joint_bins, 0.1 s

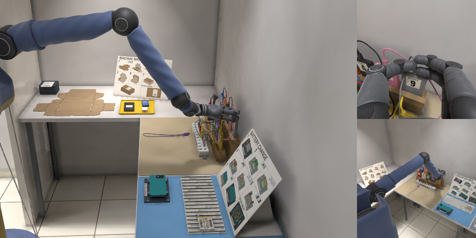R joints 5 106 -93 75 33 -40 -123, 226 -1319 256, 41 -89 -20, -91 -42 4, 0, tips 0 -12 158, 15 4 160, -15 12 161. Torso joints 851. Base. Camera -1539 -1182 1012, 91 8 -42, 10 -99 3

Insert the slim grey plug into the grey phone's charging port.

128 127 128 127 128 128 128 0 128 129 128 128 127 128 128 128 128 128 128 128 128
